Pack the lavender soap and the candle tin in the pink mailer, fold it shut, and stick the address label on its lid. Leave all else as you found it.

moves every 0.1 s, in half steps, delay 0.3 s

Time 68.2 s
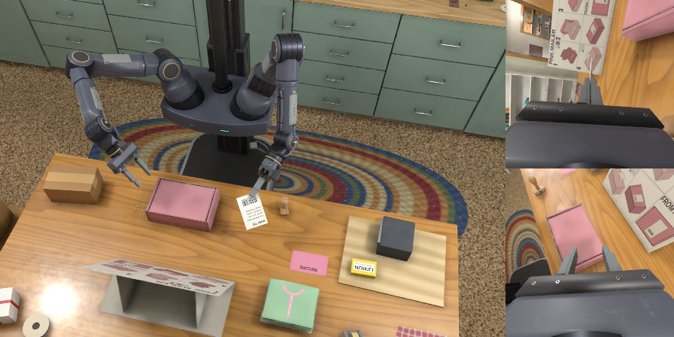C555 R404857489559570461446498416047e340813584 L493858473447535423501592540000e527772561

L387502538501528502500
L387502540500528503500
L389502541500528503500
L389502544500528503500
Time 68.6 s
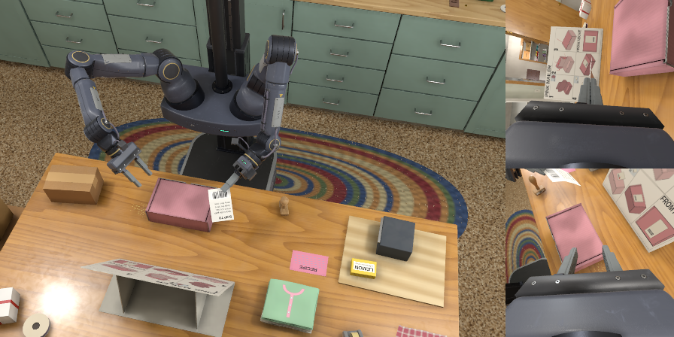C555 R404857489559570461446498416047e340814584 L469858480431535437509591540000e521773558

L389504544500528503500e457508481
L409516537501524502500e456512475
L440530525500516500500
L470532513500508500500
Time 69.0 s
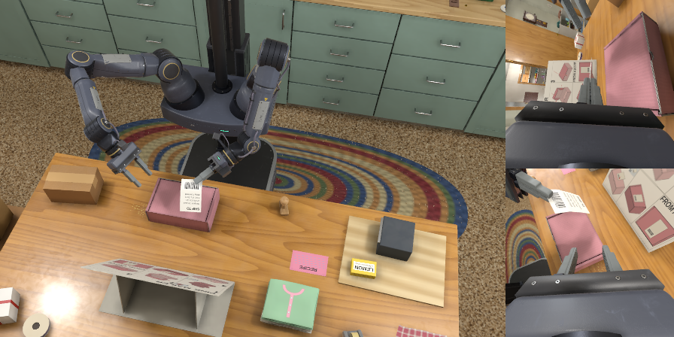C555 R404857489559570461446498416047e340814584 L445859489419533452515591538000e515774554

L490518507
hold
hold
hold
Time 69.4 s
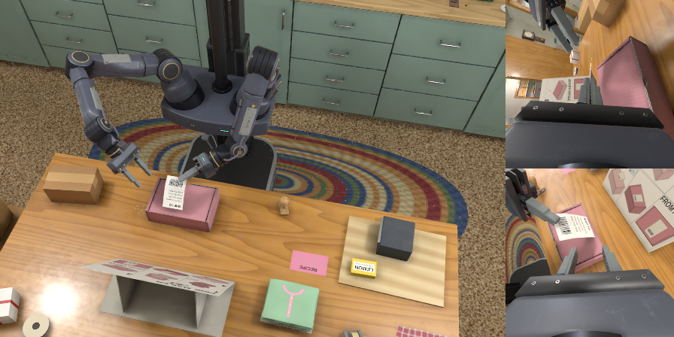C555 R404857489560570461446498416047e340813584 L433864493414533461519591536000e507777549

hold
hold
L503502500
hold
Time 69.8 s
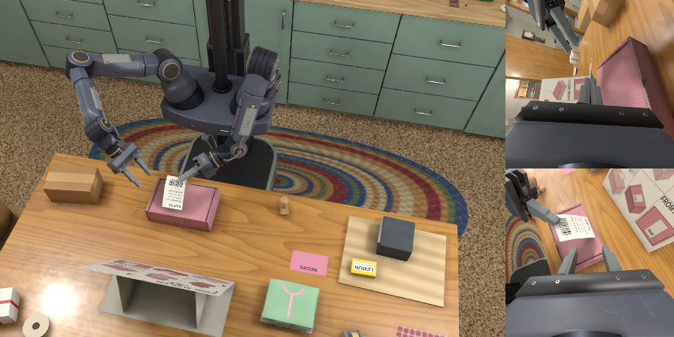C555 R404857489560570461446498416047e340813584 L433864493414533461519591536000e507777549

hold
hold
L502524503
R506504501 L502548503
R530520494 L503554505
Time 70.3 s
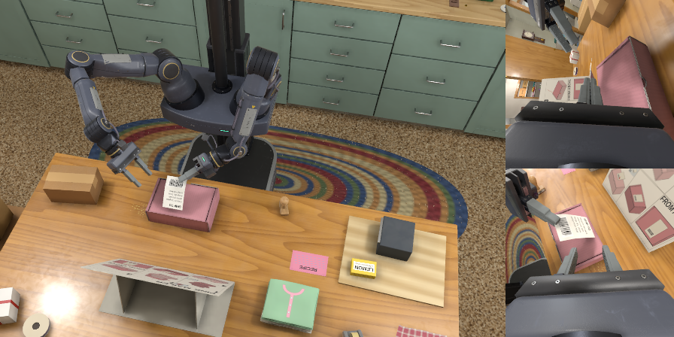C555 R404857489560570461446498416047e340813584 L433864493414533461519591536000e507777548

R557538487 L504544509
R577552480 L505540514
R584558477 L503538515
R583562479 L503534515
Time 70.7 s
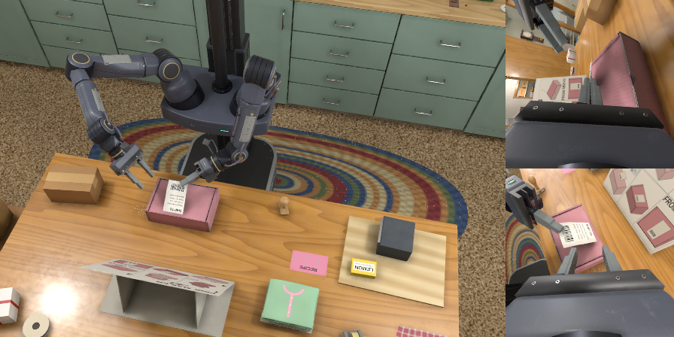C555 R408860488560570461447498415047e341814583 L433872494414533461519591536000e504782543

R573560483 L504530512e485516486
R545556491 L503516508
R520552498
R504542502
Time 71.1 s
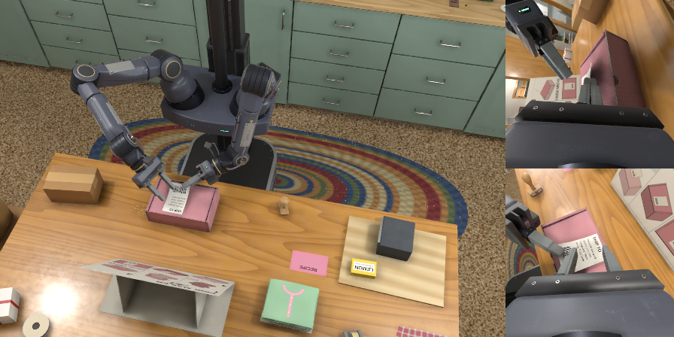C555 R425872483560570461447498415047e347817571 L434880496414533461519591536000e502786538

R501530502 L501502502
R500520503
hold
hold
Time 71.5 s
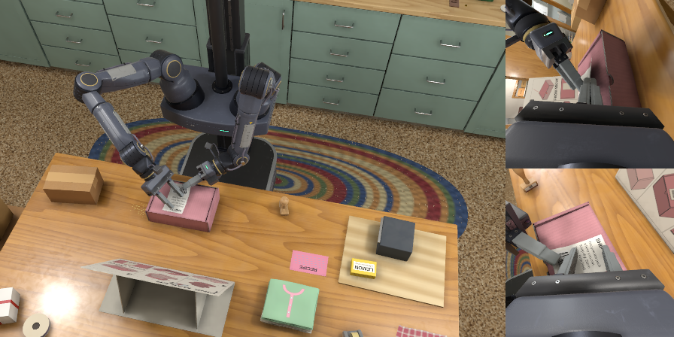C555 R429882482560570461446498416047e349822566 L434881497414533461519591536000e500787537

R498508501
L498496501497500502514
hold
hold
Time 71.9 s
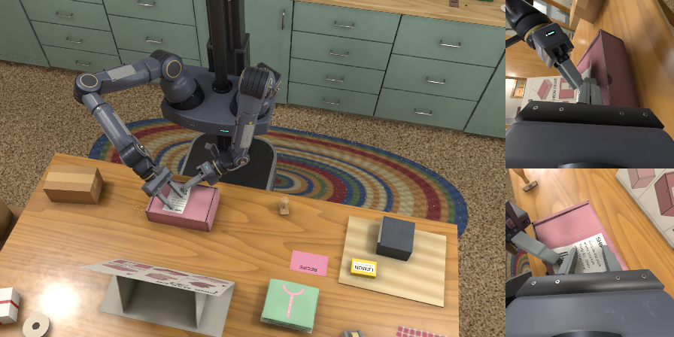C555 R430883482560570461446499416047e349823565 L434882497415534461519591537000e500788537

hold
R500504500498500501500
hold
R501504502 L505502507
